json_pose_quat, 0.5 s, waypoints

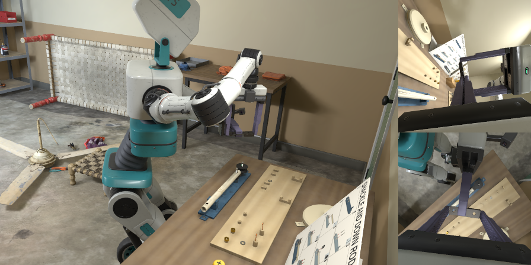R 336 -284 247, -1 1 -100, 100 5 -1, 95. L 327 -280 239, 5 -100 0, 0 0 100, 2. Base. Camera -31 -1369 701, 18 91 -38, 98 -17 6
{"right": {"position": [0.336, -0.284, 0.247], "rotation": [0.008, -0.689, -0.725, 0.003], "gripper": 0.095}, "left": {"position": [0.327, -0.280, 0.239], "rotation": [0.706, 0.708, 0.018, 0.020], "gripper": 0.002}, "base": [0.000, 0.000, 0.000]}

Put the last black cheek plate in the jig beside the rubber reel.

{"right": {"position": [0.335, -0.284, 0.247], "rotation": [0.009, -0.690, -0.724, 0.003], "gripper": 0.083}, "left": {"gripper": 0.024}}
